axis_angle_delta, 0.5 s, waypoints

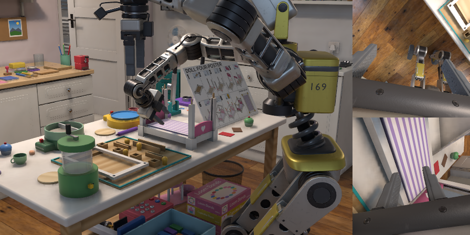R 439 -284 110, -41 -62 -66, -37 -55 75, 38. L 427 283 400, 0 0 -100, 0 -100 0, 110. Base. Camera 199 1369 580, 11 -96 -27, -99 -11 0

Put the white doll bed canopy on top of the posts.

right position: 8.7 14.5 -3.6; rotation: 0.83 -0.55 0.00 32.3
left position: 0.0 0.0 0.0
base: 0.0 0.0 0.0
